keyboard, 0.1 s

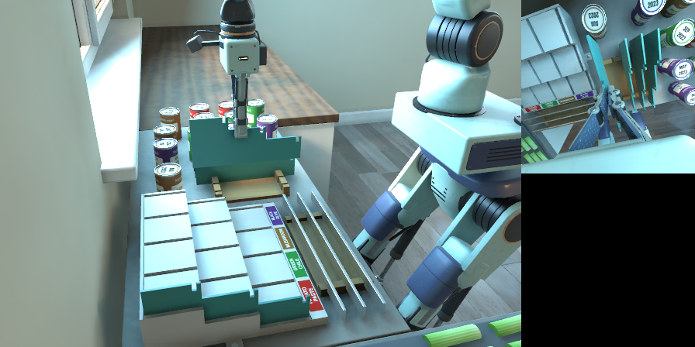R -40 351 834, 0 100 0, -22 0 98, 3. Base. Camera 1299, 0 48 88, 100 0 0

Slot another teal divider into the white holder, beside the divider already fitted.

> a2 r5 s23 x3
